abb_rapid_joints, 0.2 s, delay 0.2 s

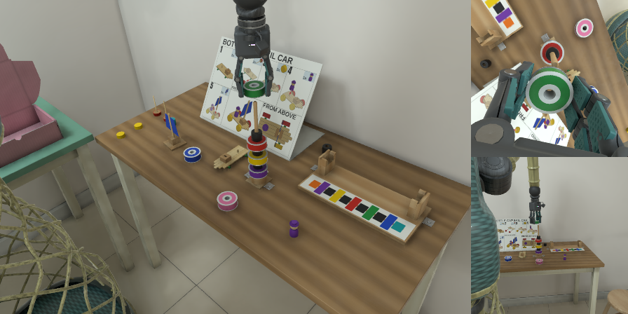R joints 143 22 -21 116 -11 -23 -50, 578 -509 290, -1 0 -100, -50 87 1, 54. Torso joints 802. Camera -153 -947 721, 65 46 -61, 53 -85 -7
MoveAbsJ [143.5,22.0,-21.1,116.5,-10.9,-22.8,-49.7], vmax, fine, tool0;
g_MoveTo 53.5;
Set_torso [801.6];

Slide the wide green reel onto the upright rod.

MoveAbsJ [144.5,23.3,-23.2,118.1,-12.0,-21.4,-50.9], vmax, fine, tool0;
g_MoveTo 50.3;
